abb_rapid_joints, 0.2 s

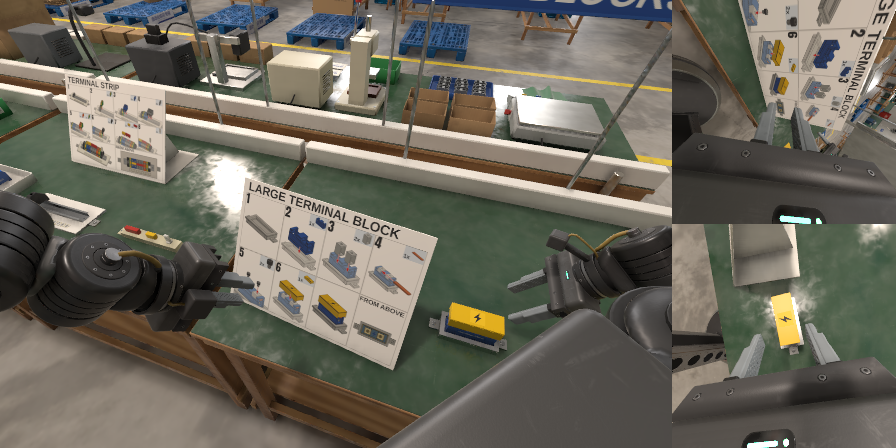R joints 76 120 -105 133 -38 5 -125, 230 -483 985, 39 35 -85, 67 -74 0, 58. L joints 91 22 -90 125 -53 -15 20, 431 -37 1082, 14 -63 -77, 17 -75 64, 22. Torso joints 814. Head -29 46. Camera 121 -39 1512, 61 -33 -72, -48 -88 0
T_ROB_R: MoveAbsJ [75.7,120.3,-104.6,133.3,-38.5,5.5,-124.6], vmax, fine, tool0;
T_ROB_R: g_MoveTo 58.1;
T_ROB_L: MoveAbsJ [90.5,22.0,-89.7,124.5,-53.0,-15.1,20.2], vmax, fine, tool0;
T_ROB_L: g_MoveTo 22.3;
Set_torso [814.4];
Set_head [-28.6,45.8];

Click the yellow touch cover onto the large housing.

T_ROB_R: MoveAbsJ [73.9,124.1,-96.7,134.2,-42.8,10.9,-123.0], vmax, fine, tool0;
T_ROB_L: MoveAbsJ [90.7,22.0,-89.7,124.5,-53.0,-14.9,20.3], vmax, fine, tool0;
Set_torso [812.9];
Set_head [-28.5,45.7];
